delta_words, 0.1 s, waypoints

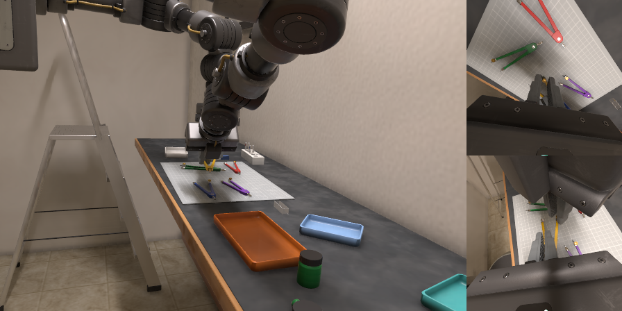R -56 197 866, -18 67 72, 97 0 24, 5. L -33 191 914, 0 100 -1, 75 -1 -67, 14. Base. Camera 257, 1 21 98, 100 -6 0

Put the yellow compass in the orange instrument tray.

R right 0 close 5 L down 1 near 1 ccw 19 B500500500
